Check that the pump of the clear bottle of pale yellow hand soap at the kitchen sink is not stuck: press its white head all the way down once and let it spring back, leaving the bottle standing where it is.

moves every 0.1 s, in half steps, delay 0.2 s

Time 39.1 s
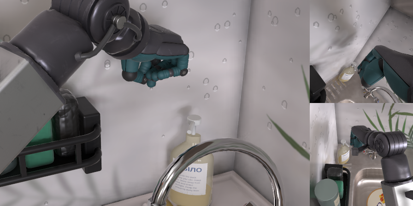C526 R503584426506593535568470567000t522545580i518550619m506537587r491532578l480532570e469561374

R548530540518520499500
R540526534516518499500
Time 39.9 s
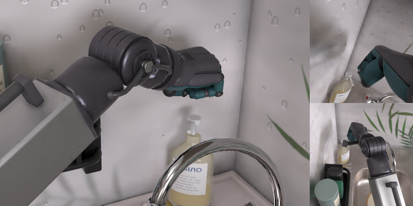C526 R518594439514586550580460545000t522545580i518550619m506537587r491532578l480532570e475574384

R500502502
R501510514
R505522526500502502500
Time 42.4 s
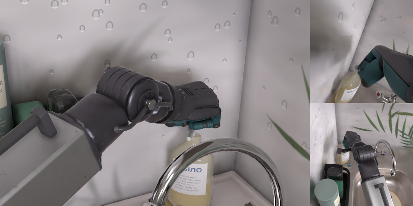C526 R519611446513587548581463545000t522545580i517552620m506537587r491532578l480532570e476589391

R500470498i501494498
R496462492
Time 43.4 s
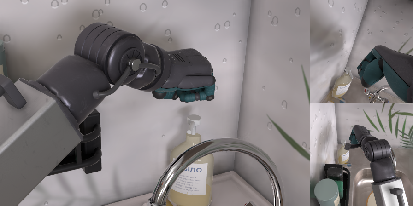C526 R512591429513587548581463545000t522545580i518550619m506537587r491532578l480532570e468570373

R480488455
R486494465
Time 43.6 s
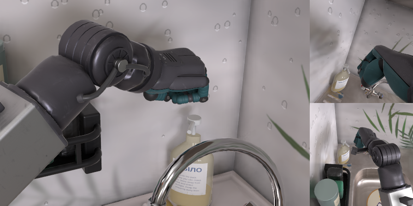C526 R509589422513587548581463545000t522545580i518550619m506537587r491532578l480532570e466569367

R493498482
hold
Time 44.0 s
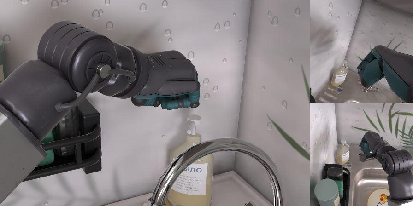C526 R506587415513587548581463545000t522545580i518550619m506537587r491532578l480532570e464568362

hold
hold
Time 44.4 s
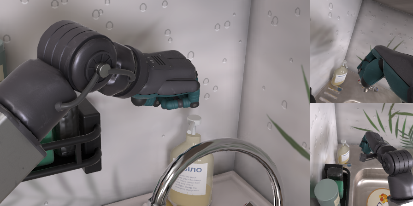C526 R506587416512587548581464545000t522545580i518550619m506537587r491532578l480532570e464568362

hold
hold
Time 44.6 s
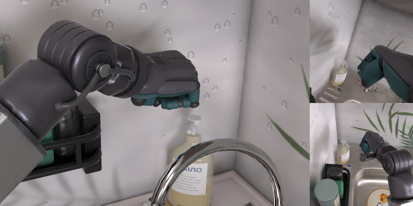C526 R506587416512587548581464545000t522545580i518550619m506537587r491532578l480532570e464568363

hold
hold
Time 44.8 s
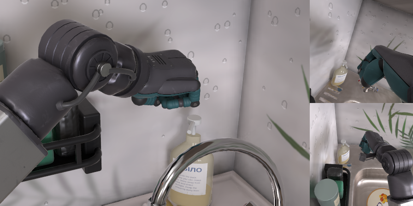C526 R506587416512587548581464545000t522545580i518550619m506537587r491532578l480532570e464568363

hold
hold
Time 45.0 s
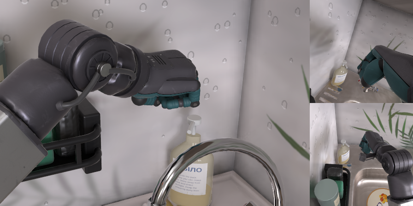C526 R506587416512587548581464545000t522545580i518550619m506537587r491532578l480532570e464568363

hold
hold
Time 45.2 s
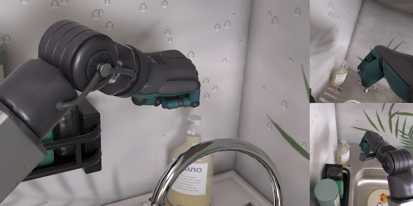C526 R506587416512587548581464545000t522545580i518550619m506537587r491532578l480532570e464568363

hold
hold
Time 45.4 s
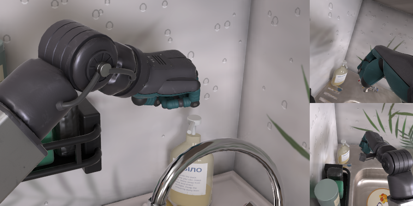C526 R506587416512587548581464545000t522545580i518550619m506537587r491532578l480532570e464568363

hold
hold
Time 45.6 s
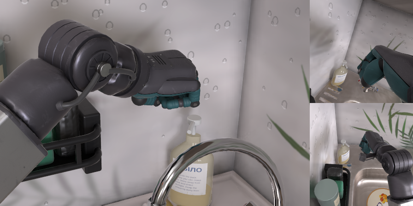C526 R506587416512587548581464545000t522545580i518550619m506537587r491532578l480532570e464568363

hold
hold
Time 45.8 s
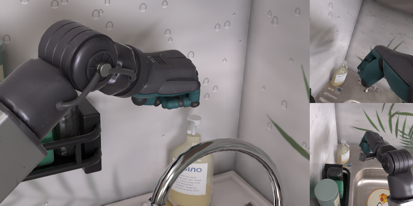C526 R506587416512587548581464545000t522545580i518550619m506537587r491532578l480532570e464568363

hold
hold
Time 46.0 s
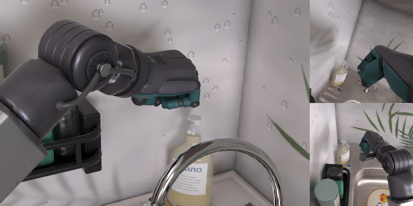C526 R506587416512587548581464545000t522545580i518550619m506537587r491532578l480532570e464568363

done
